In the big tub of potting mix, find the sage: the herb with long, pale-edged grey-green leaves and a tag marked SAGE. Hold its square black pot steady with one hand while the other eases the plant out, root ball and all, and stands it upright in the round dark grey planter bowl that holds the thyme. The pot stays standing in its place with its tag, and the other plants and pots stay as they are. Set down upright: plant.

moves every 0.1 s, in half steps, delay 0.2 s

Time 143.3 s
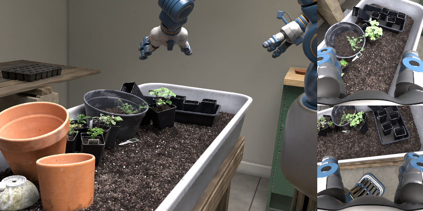C514 R603527593429568518545524586114t500428616i515570617m485570617e688435555 L506531541493563577599495513115t500572616i515429617m485429617e561440483

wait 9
R496500497 L499498498i500501500m500501500
R483498489501498502500t500505500i500494500m500494500 L495496496497496499500t500495500i500506500m500506500
R462496477501496506500t500511500i500488500m500488500 L490492494495492498500t500488500i500512500m500512500
R440494465502492508500t500511500i500489500m500489500 L484486491492490498500t500488500i500511500m500511500
R422492454503490510500t500510499i500490499m500490499 L478482489489486497500t500493500i500502500m500502500
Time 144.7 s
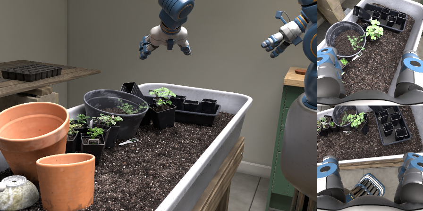C514 R600527591428567518544524586113t500431617i515567618m485567618e687435555 L505530541492565576599495515114t500569616i515433618m485433618e561440483

R413490449502490512500t500510499i500490499m500490499 L474480487488482495500t500495501i500504501m500504501
R410490449502490512500t500511500i500489500m500489500 L473478483486480496500t500499500i500501500m500501500
R409490447502488512500t500511500i500488500m500488500 L471476484486480496500t500496500i500503500m500503500
R409490447503488514500t500512500i500488500m500488500 L471476484485480494500t500488501i500509501m500509501
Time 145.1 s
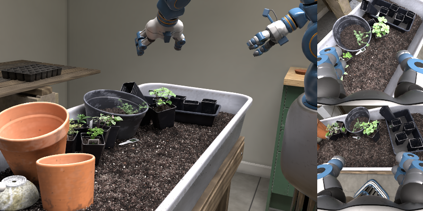C514 R583525581422561513536526590087t500444616i515554617m485554617e675435554 L500526538485571569596493527096t500559617i515441618m485441618e564438482

R409492447503490514500t500511500i500488500m500488500 L470476482485480494500t500478500i500517501m500517501
R411494446502490512500t500511500i500488500m500488500 L470476482485480494500t500502499i500498499m500498499
R411494446502490512500t500512500i500488500m500488500 L471476484484480495500i500495498m500495498
R411494446502490512500t500512500i500488500m500488500e439522483 L471476484484478495500
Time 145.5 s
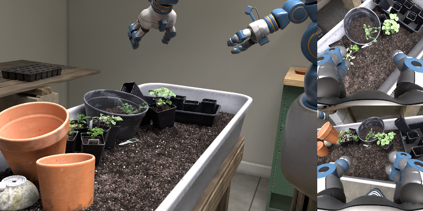C514 R562524570415553507525527593061t500457616i515541618m485541618e659437549 L494521535479578558590493542073t500546618i515451619m485451619e567437481

R411494446501490511500t500513500i500487500m500487500 L469476485485478494500
R411496446501490511500t500513500i500487500m500487500 L469476485485480494500
R410498444503490510500i500492500m500492500 L471476484485480494500
R412500443503492510500t500507498i500494498m500494498 L471476484486478496500
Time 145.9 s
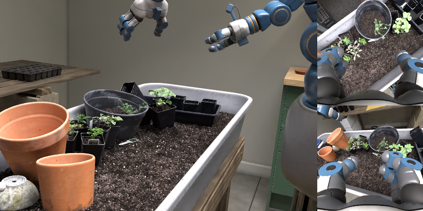C514 R542523558411546501516528595035t500470616i515528618m485528618e645442545 L487515531474585545582496556091t500557616i515444617m485444617e567436481

R412500443501492511500t500503499i500497499m500497499 L470476482485478497500t500501500
R412502443501492511500t500504498i500496498m500496498 L470476482484480495500
R412504443502494508500t500510495i500491496m500491496e445548475 L471476484485480494500
R414506442502494508500t500501500i500499500m500499500 L469476485486480496500
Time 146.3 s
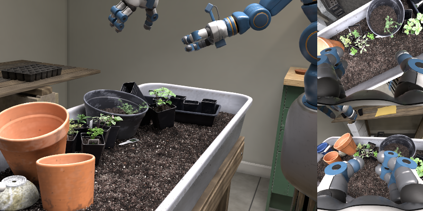C514 R522523545408539496507527596020t500478615i515521617m485521617e632450539 L480510527470591530572500569092t500558616i515443617m485443617e565437484

R414506442502494508500t500505498i500496499m500496499 L471478484486480496500
R415508444502494508500t500497503i500502502m500502502 L474478485486480496500
R420508446501494506500t500501500i500499500m500499500 L477482487486484496500
R428506452501496506500t500507496i500494497m500494497 L479484491489486497500
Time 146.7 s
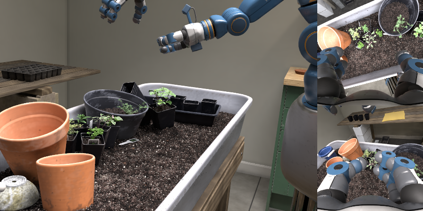C514 R503524532406534492501526597011t500483614i515517616m485517616e619461533 L474505524471594516561506579092t500558616i515443617m485443617e562440488

R444502464501496506500t500501500i500500501m500500501 L485488492492490498500
R464502476t500497502i500502502m500502502 L492492493495494498500
R484500491 L496494497497496499500
Rt500496502 L500498500
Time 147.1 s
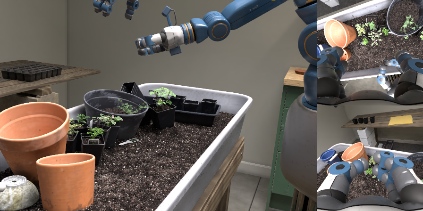C514 R488526522405530489496525597007t500486613i515515616m485515616e610475528 L469502522472596506553510584092t500558616i515443617m485443617e558442492

hold
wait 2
R500504500 L502504499
R500512500e499514507 L502512499e501512497
R500522500e501526506 L500522500e499524498
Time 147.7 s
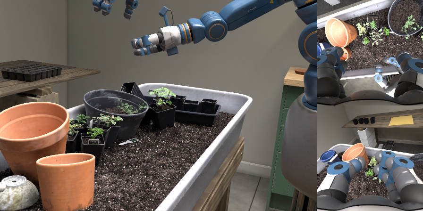C514 R487526522405530489496525597014t500481616i515518618m485518618e609477528 L469502522472596505552511585092t500558616i515443617m485443617e557443493

R501532502e501532502 L500530500e500534500
R500536500e500538500 L500538500e500538500
R501546497e499544498 L500546500e500542500
R502552499e496548497 L499552498e498542501
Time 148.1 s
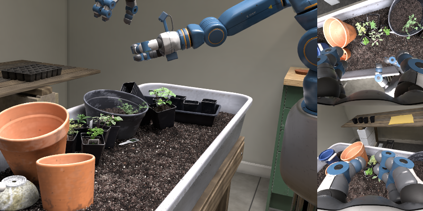C514 R487531522405530489496525597014t500481616i515518618m485518618e609482528 L469506522472596505552511585092t500558616i515443617m485443617e557447493

R500548500e497544499 L500546500e500540500
R500540500e500540500 L502538499e502538499
R500536500e500540500 L502536499e502538499
R501538497e500540500 L502540499e500540500
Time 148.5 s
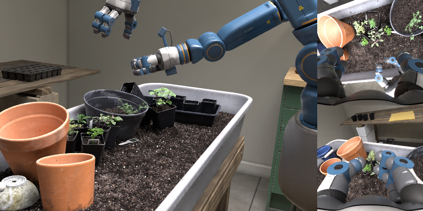C514 R487542522405530489496525597014t500481616i515518618m485518618e609492528 L469517522472596505552511584092t500558616i515443617m485443617e557456493

R501538497e500540500 L499538498e500540500
R500538500e500540500 L500540500e500540500
R500536500e500540500 L500538500e500540500
R500540500e500540500 L500540500e500540500
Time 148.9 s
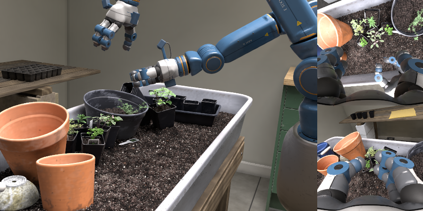C514 R487550522405530489496525597014t500481616i515518618m485518618e609501528 L469526522472596505552511584092t500558616i515443617m485443617e557465493

R500540500e500540500 L500538500e500538500
R500538500e500538500 L502538499e500538500
R502536499e500538500 L502536499e502538499
R502538499e500540500 L500538500e500540500
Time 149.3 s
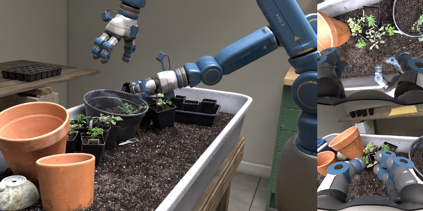C514 R487559522405530489496525597014t500481616i515518618m485518618e609510528 L469535522472596505552511584092t500558616i515443617m485443617e557474493

R500538500e500540500 L500538500e500540500
R500538500e500540500 L500538500e500540500
R502538499e500540500 L500538500e500540500
R502540499e500540500 L502538499e500540500
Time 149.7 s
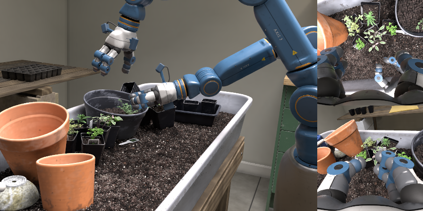C514 R487568522405530489496525597014t500481616i515518618m485518618e609519528 L469544522472596505552511584092t500558616i515443617m485443617e557483493

R500540500e500542500 L502542499e500540500
R500540500e500542500 L500542500e500540500
R500540500e500540500 L500538500e500540500
R500538500e500540500 L499536498e500540500
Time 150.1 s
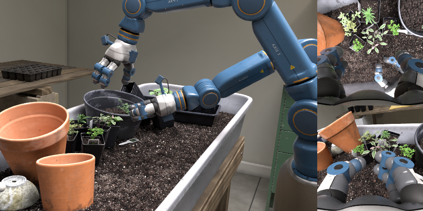C514 R487577522405530489496525597014t500481616i515518618m485518618e609527528 L469552522472596505552511584092t500558616i515443617m485443617e557492493

R500538500e500540500 L500538500e500540500
R500536500e500538500 L500536500e500540500
R502530499e503534501 L502530499e502538499
R502520499e504526503 L502520499e502530499
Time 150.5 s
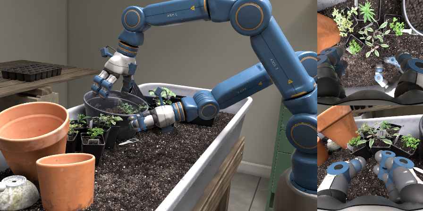C514 R487585522405530489496525597014t500481616i515518618m485518618e609536528 L469561522472596505552511584092t500558616i515443617m485443617e557501493

R500510500e501516502 L500510500e500516500
R500502500
hold
hold
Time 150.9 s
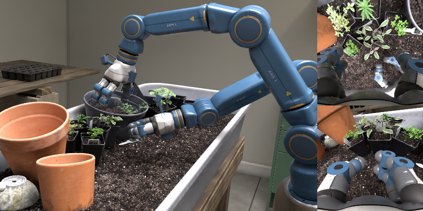C514 R487590522405530489496525597014t500481616i515518618m485518618e609542528 L469566522472596505552511584092t500558616i515443617m485443617e557507493

hold
Rt500495500i500505500m500505500
Rt500489500i500511500m500511500
Rt500484500i500516500m500516500 L502500499
Rt500482500i500519500m500519500
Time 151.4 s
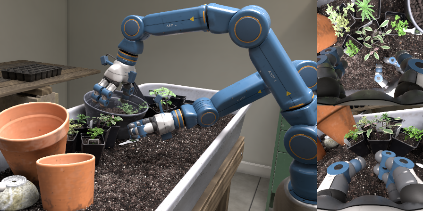C514 R487590522405530489496525597016t500480616i515518618m485518618e609542528 L469566522472596505552511584092t500558616i515443617m485443617e557507493

Rt500481500i500520500m500520500
Rt500480500i500521500m500521500
Rt500480500i500521500m500521500
Rt500481500i500520500m500520500
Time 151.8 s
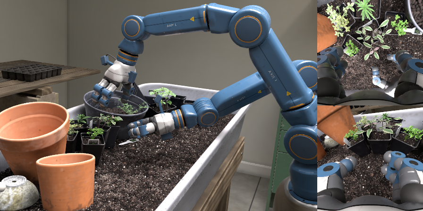C514 R487590522405530489496525597051t500462616i515536618m485536618e609542528 L469566522472596505552511584092t500558616i515443617m485443617e557507493

Rt500481499i500520499m500520499
R499498498496500502500t500483499i500515499m500515499 L498502501
R495494496490500503500t500489499 L495510503
R492490493482500505500i500506499m500506499 L492518502501502502500
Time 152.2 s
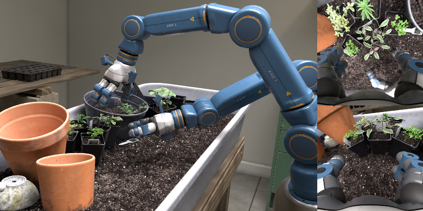C514 R487590522405530489496525597097t500439616i515559618m485559618e609542528 L469566522472596505552511584092t500558616i515443617m485443617e557507493

R490484490475500509500 L490522503
R488476486470500512500i500502500m500502500 L489524504501502502500
R485474485467498511500 L487526505
R485476485467498511500 L489524506501500502500
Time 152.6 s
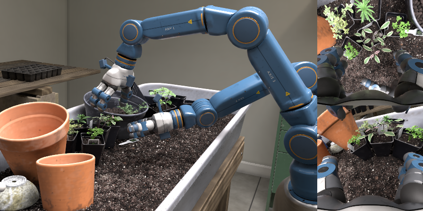C514 R486588520404524485495537593114t500429616i515570617m485570617e609544531 L468570523471596506553511584092t500558616i515443617m485443617e556508494

R485476485466500512500 L489520506500500504500
R486474483466500512500 L490520503
R482478485467500511500 L491518505
R480478488467500511500 L491516505
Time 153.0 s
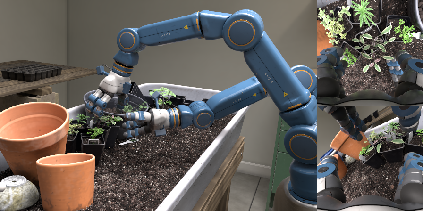C514 R482583517403511480491559580114t500428615i515571617m485571617e607549534 L465575524470595506553512584092t500558616i515443617m485443617e554510495

R476480493469500510500 L493514504
R475484496475498509500 L495514503
R477494499 L495514503
R480500502 L493512504
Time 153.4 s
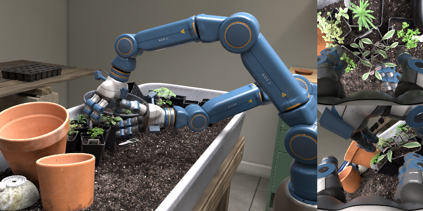C514 R478578514402498479485576563114t500428615i515571617m485571617e605558534 L463579525469595506553512584092t500558616i515443617m485443617e552512497

R488504500 L493512504
R493508499 L496514505
R497510499 L496512505
R499512498 L496510502
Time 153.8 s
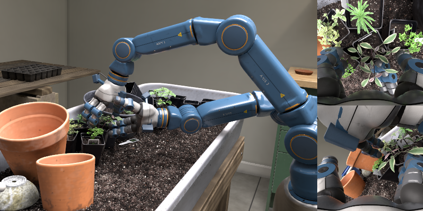C514 R473577514402495479483579559114t500428615i515570617m485571617e603568531 L462582526469595506553512584092t500558616i515443617m485443617e550513498

Ri498502499
R499506498
Ri497504498
Ri496505498 L498500501
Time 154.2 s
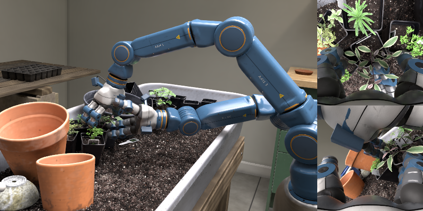C514 R473579514402495479483579560114t500428615i517568618m485571617e602570529 L461584526469595506553512584092t500558616i515443617m485443617e549514499

hold
Ri496506497
Ri495506497 Lt500496500i500505501m500505501
R499506498 Lt500490500i500511500m500511500
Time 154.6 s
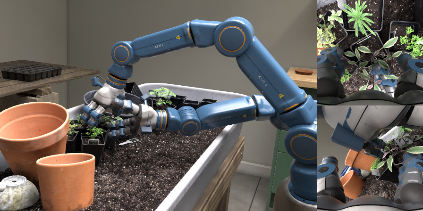C514 R473579514402495479483578560114t500428615i517568618m485571617e602570529 L461584526469595506553512584092t500558616i515443617m485443617e549514499

R499508498497500499500i495507497 Lt500489498i500513498m500513498
R499510498 Lt500489497i500503500m500512497
R499512498 Lt500488494i500495501m500513494
Ri495508496 Lt500487493i500493501m500513494
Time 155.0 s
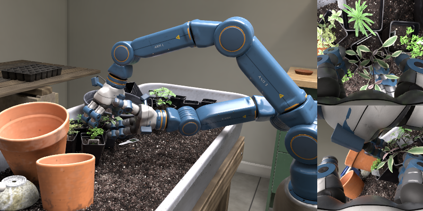C514 R473579514402495479483578560114t500428615i516568618m485571617e602571529 L461584526469595506553512584077t500551616i515451617m485451617e549514499

Ri494509495 Lt500488494m500512495
Lt500492498i500500499m500507498
Lt500497499i500508500m500501499
Ri494510494 Lt500490495i500519499m500507496
